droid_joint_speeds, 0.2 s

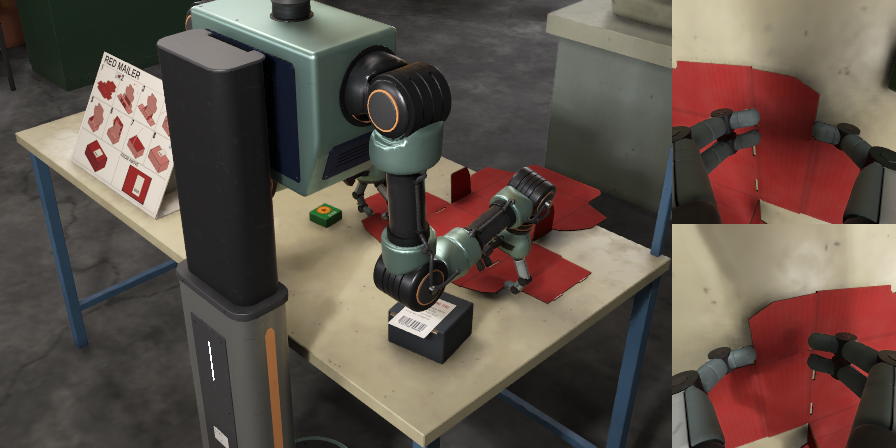R joints -2 -1 104 15 -102 -87, 406 -169 25, 0 28 -96, -1 96 28, 48, tips 0 -35 130, 12 30 130, -12 30 130. L joints -2 -3 104 14 -102 -87, 404 160 25, 0 -28 -96, -1 96 -28, 48, tips 0 36 131, 12 -30 130, -12 -30 131. Torso joints 766. Base. Camera -774 -1050 1048, 56 64 -52, 75 -66 -3

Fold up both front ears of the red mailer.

[0.01, 0.21, 0.15, 0.62, -0.08, 0.19, 0.74, 0.000, 0.007, -0.003, 0.000, 0.000, 0.000, 0.000, 0.000, 0.000, 0.04, 0.22, 0.13, 0.64, -0.12, 0.21, 0.74, 0.000, -0.006, -0.002, 0.000, 0.000, 0.000, 0.000, 0.000, 0.000, 0.000, 0.000, 0.000, 0.00]
